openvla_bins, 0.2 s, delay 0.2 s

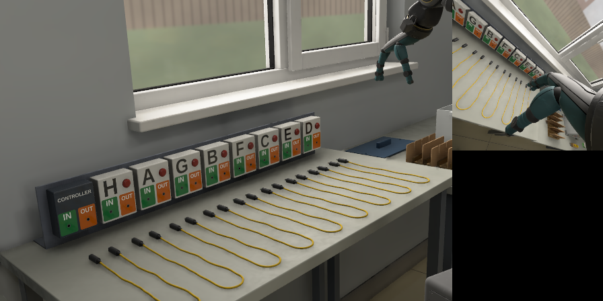R 393 -170 1192, 6 97 26, -45 -20 87, 81, tips 13 -10 103, 18 89 104, 3 90 105. Base. Camera 487, -6 -97 -25

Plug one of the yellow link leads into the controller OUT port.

128 128 128 128 128 128 255 128 128 128 128 128 128 128 128 128 137 155 133
